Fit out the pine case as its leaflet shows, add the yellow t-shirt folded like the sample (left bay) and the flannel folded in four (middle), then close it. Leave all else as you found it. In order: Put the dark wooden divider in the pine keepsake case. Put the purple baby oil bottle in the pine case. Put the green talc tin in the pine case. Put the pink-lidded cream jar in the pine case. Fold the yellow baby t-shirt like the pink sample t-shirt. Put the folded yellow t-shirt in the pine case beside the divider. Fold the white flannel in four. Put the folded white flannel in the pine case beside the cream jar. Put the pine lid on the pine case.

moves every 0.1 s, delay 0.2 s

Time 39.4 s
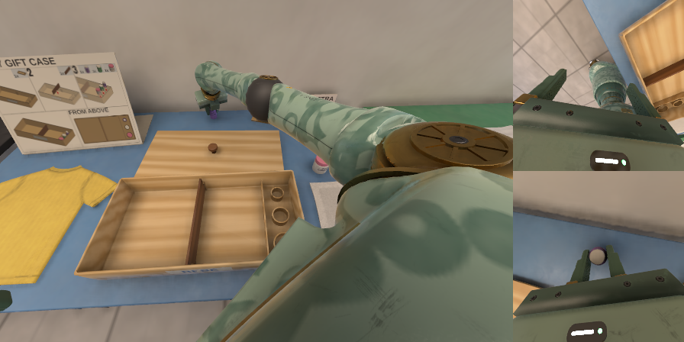C552 R453614424481588542591500542029e505553342 L413566242500600500567500574110e386511175 E452552

R505478492
R507474488
R513475479499501501500e544489515
R519478470499502501500
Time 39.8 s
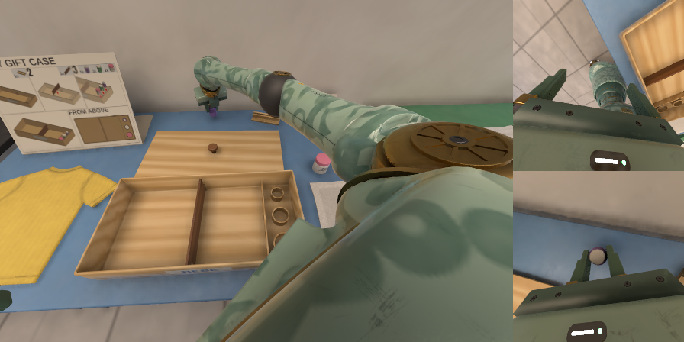C552 R453608422481588543591499542029e514552346 L413566242500600500567500574110e386511175 E452552

R524481465499502500500
R525481464
R524482464499501499500
R524482464499502500500
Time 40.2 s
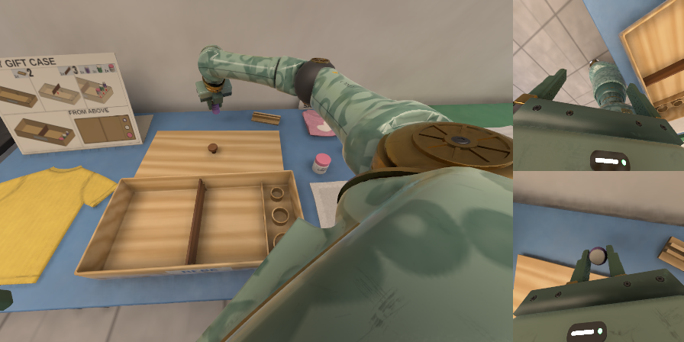C552 R461598410481588544592500540029e534548352 L412566242500600500567500574110e386511175 E452552

R524482464499502500500
R524482465499502500500
R521484468499502499500
R518486472
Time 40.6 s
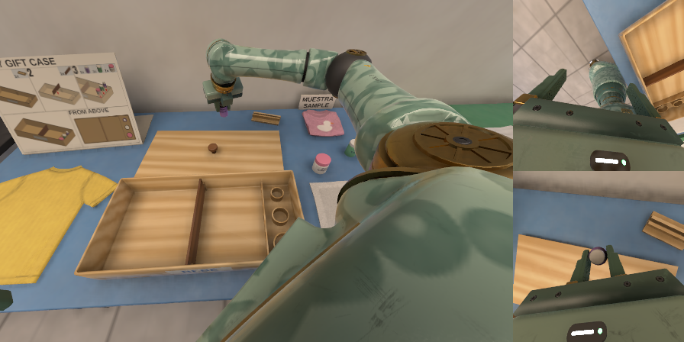C552 R471591395482588544593500538029e551544352 L412566242500600500567500574110e386511175 E452552

R514490479
R510493486499501500500
R505496492
hold
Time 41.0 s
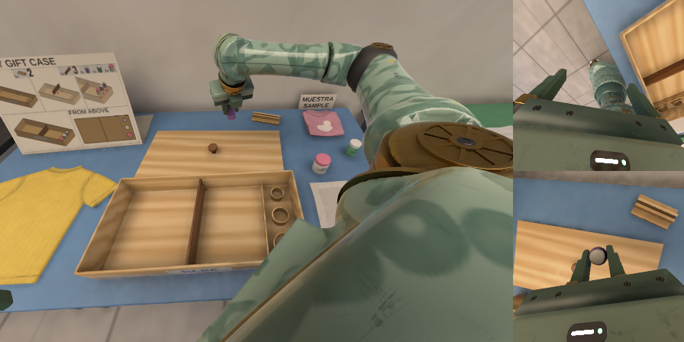C552 R479585383483588544593500536029e560541350 L412566242500600500567500574110e386511175 E452552

hold
hold
R500499500 B499501497
B496504487
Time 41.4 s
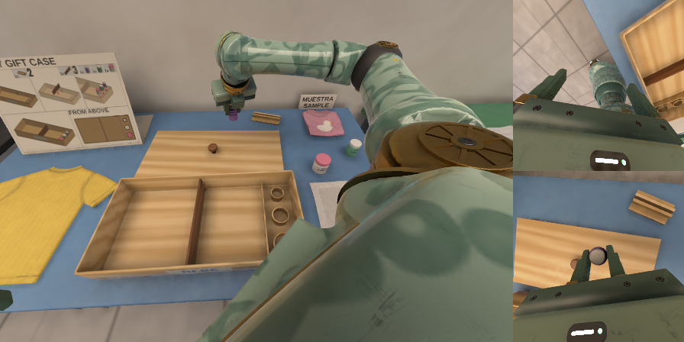C552 R480584381483588544593500536029e561541350 L413566242500600500567500574110e386511175 E452552

B491508472
B487512458
B484515447
B481518438
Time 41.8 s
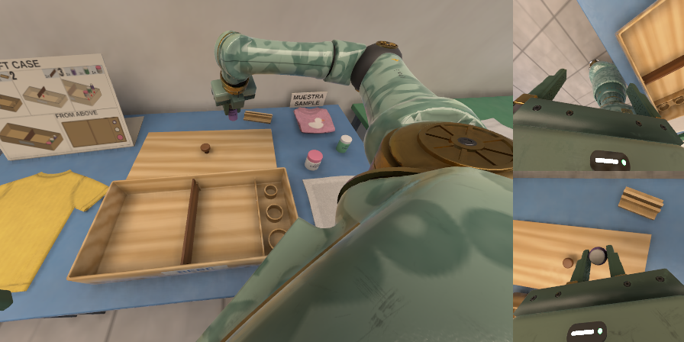C552 R480584381483589543593500536029e558541352 L413566242500600500567500574110e387511174 E452552

B479520432
B479521428
B479521428
B479520432
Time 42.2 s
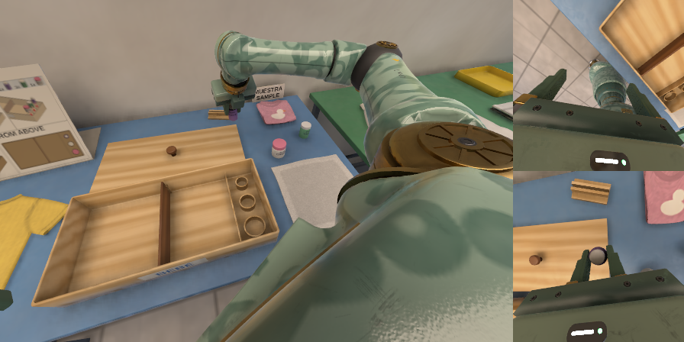C552 R480584381483588544593500536029e557541353 L412566242500600500567500574110e387511173 E452552

B481518439
B484515447
B487512459
B491508472
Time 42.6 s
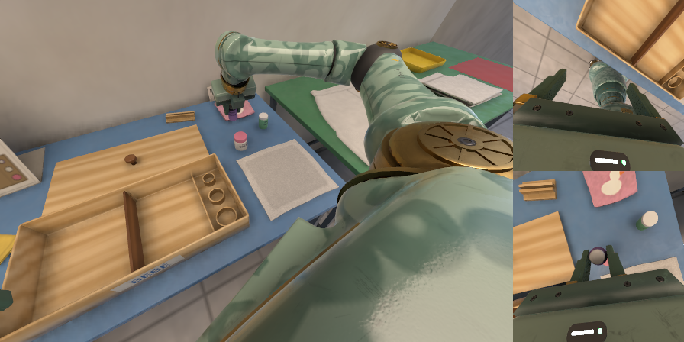C552 R480584381483588544593500536029e558541352 L412566242500600500567500574110e386511174 E452552

B496503486
hold
hold
hold
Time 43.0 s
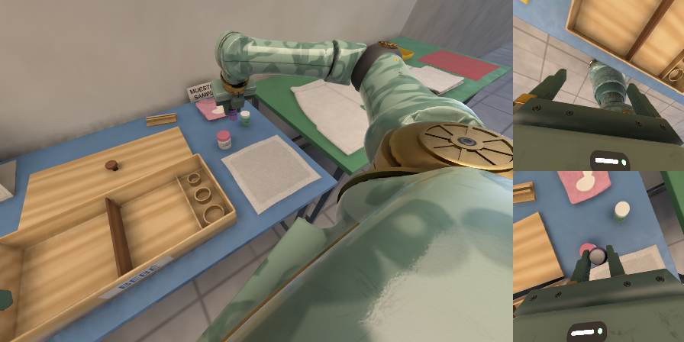C552 R480584381483588544593500536029e560541350 L412566242500600500567500574110e386511175 E452552

hold
hold
hold
E504499
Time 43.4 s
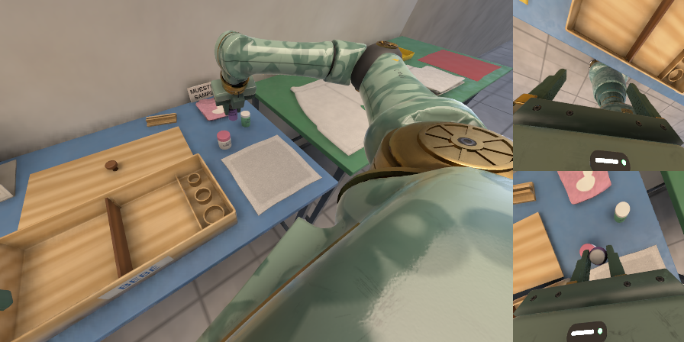C552 R480584381483588544593500536029e561541350 L412566242500600500567500574110e386511175 E452552

E524497
E554493
E583489
E598487
E592488
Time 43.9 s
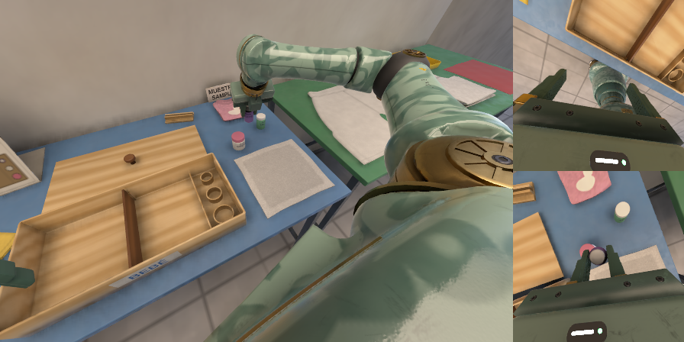C551 R500584381489588545597500523029e576541341 L415567253500600500577500564110e379511190 E460551

E565491
hold
hold
hold
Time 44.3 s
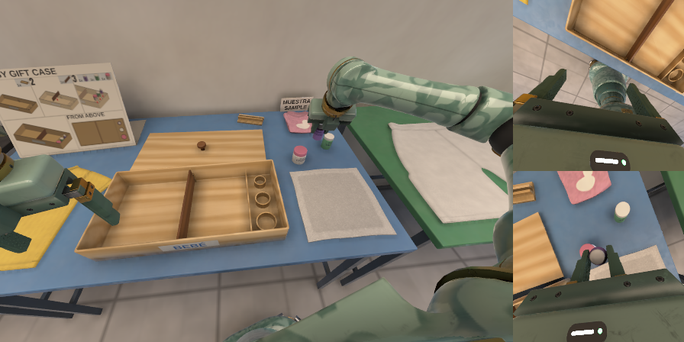C548 R553585370506588546599500487029e610542305 L428568281500600500594500533110e373512234 E480548

hold
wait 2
R494499496500499500500
R487500493500498500500
R480500489500497500500
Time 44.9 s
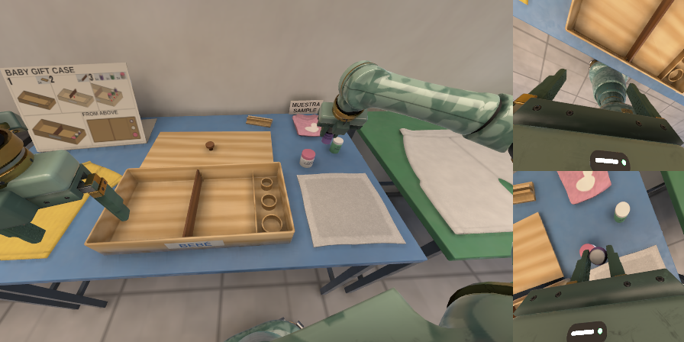C548 R557586369507588546599500484029e612542302 L429568283500600500595500530110e373512238 E482548

R473500486500496500500
R467500482500495500500
R463501480500494500500
R462501480500494500500
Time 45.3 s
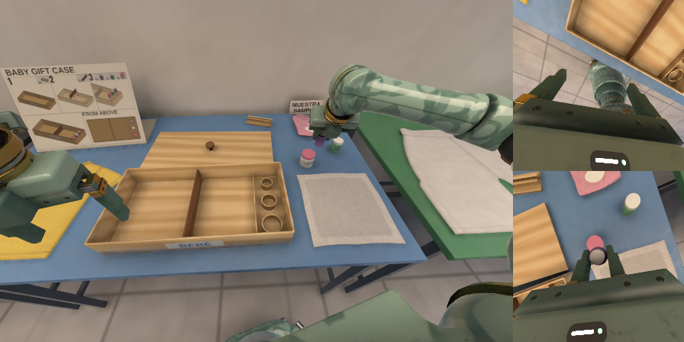C548 R549586364505588547599500488029e609542305 L429568283500600500595500530110e373513238 E482548

R462501480500494500500
R461500479500494500500
R461501479500495500500
R462503480500495501500
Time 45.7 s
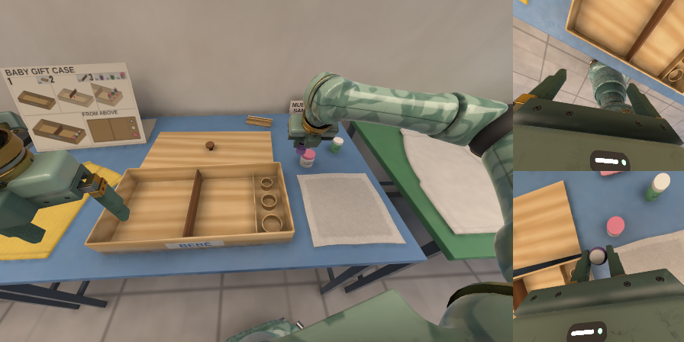C548 R532586356501588547600500497029e600543311 L429568283500600500595500530110e373512238 E482548

R464506482500495501500
R470511486
R475515490
R482514493
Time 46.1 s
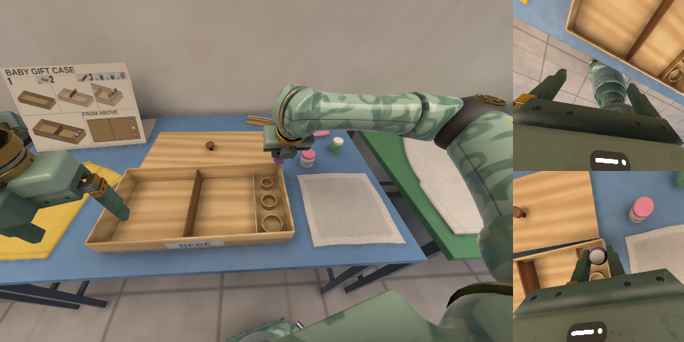C548 R515588348498588547600500505029e588544318 L429568283500600500595500530110e373512238 E482548

R488509495
R494505497
hold
hold
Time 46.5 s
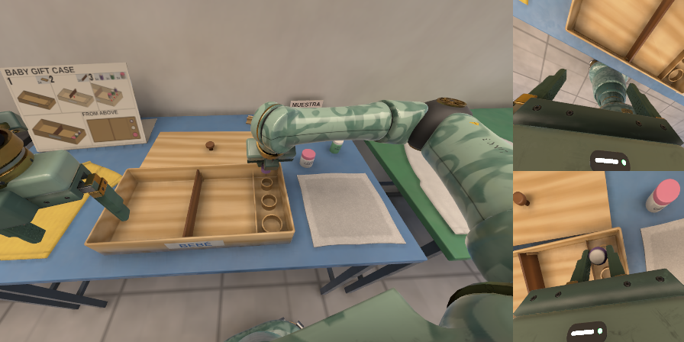C548 R506594345497588547600500505029e580547321 L429568283500600500595500530110e373512238 E482548

hold
R501502500
R501505500
R502508501
R503511502
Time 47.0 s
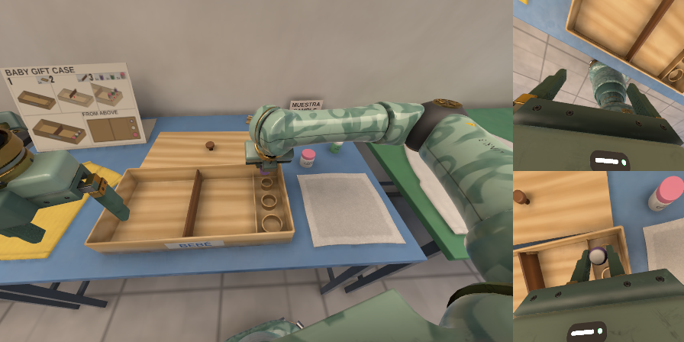C548 R506595345497588547600500505029e579547321 L429568283500600500595500530110e373513238 E482548

R503514502
R503515501
R503514501
R502512501
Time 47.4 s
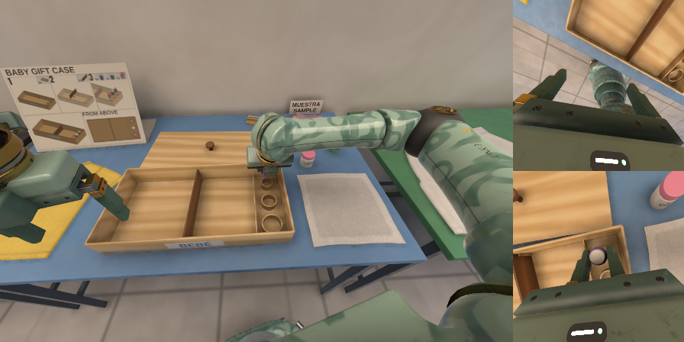C548 R507600346497588547600500505029e580551320 L429568283500600500595500530110e373512238 E482548

R502509501
R501507501
hold
hold
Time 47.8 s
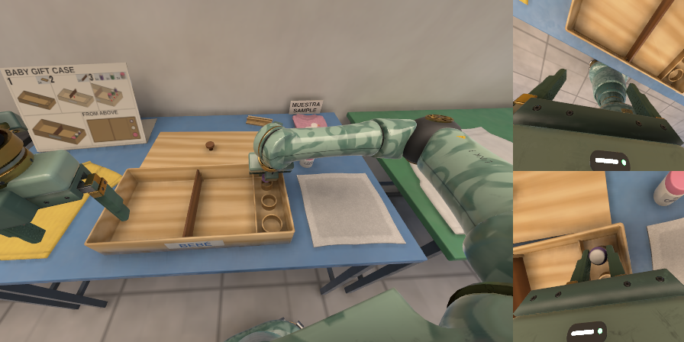C548 R508606346497588547600500505029e581554319 L429568283500600500595500530110e373512238 E482548

hold
R501501499
R501502499
R501504500
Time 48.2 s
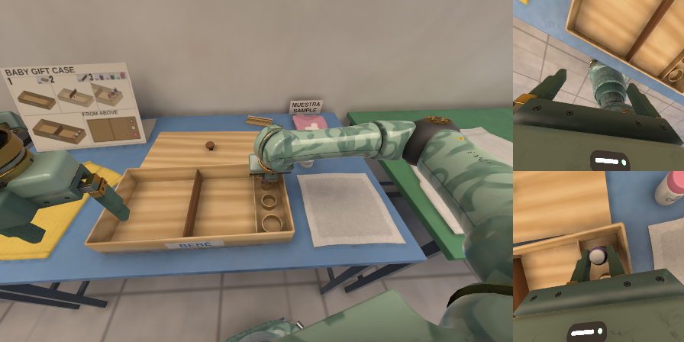C548 R508607347497588547600500505029e581554319 L429568283500600500595500530110e373513238 E482548

R501505500
R501507499
R500508499
R500508499
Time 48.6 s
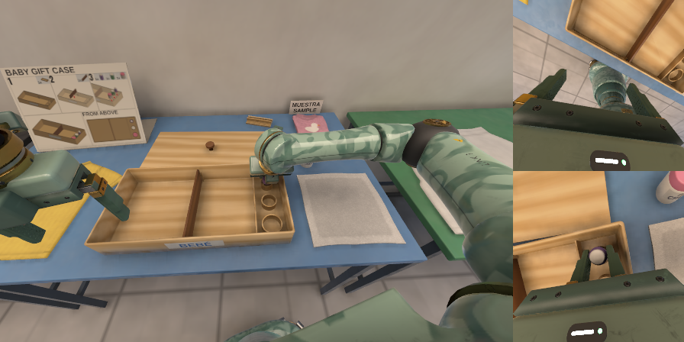C548 R508609347497588547600500505029e581556318 L429568283500600500595500530110e373512238 E482548

R500508499
R500507500
R500506500
R500505499
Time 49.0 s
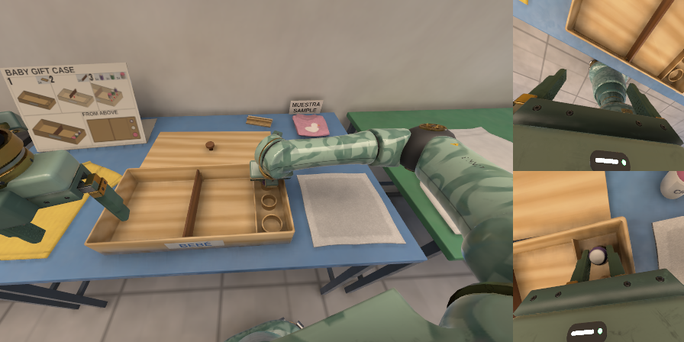C548 R508613346497588547600500505029e581558318 L429568283500600500595500530110e373512238 E482548

R500504499
hold
hold
R500502499
R500500499499500500513
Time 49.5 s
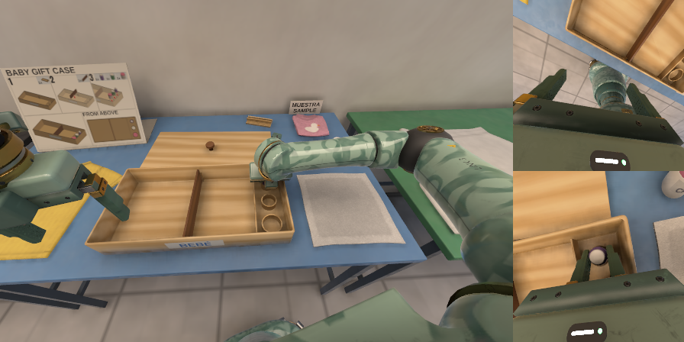C548 R508614347498588548600500505029e581559318 L429568283500600500595500530110e373513238 E482548

hold
hold
hold
hold
hold
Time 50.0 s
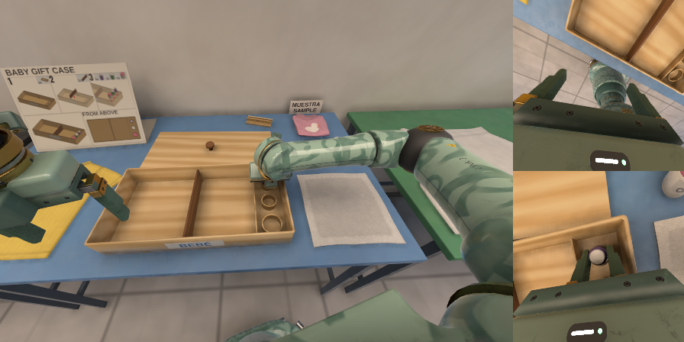C548 R508614346498588547600500506029e581559318 L429568283500600500595500530110e373513238 E482548

hold
hold
hold
hold
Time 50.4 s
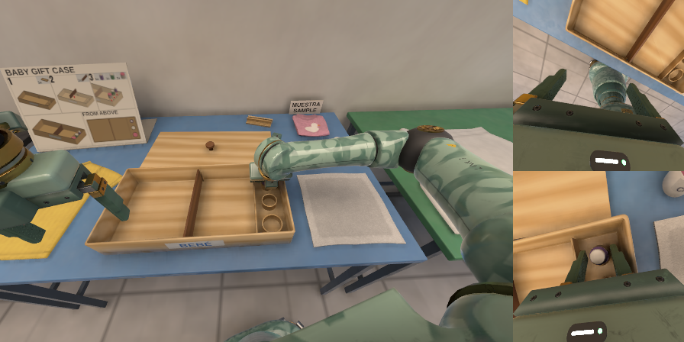C548 R508614346498588547600500506042e581559318 L429568283500600500595500530110e373512238 E482548

hold
R501493499
R501485497
R501475495
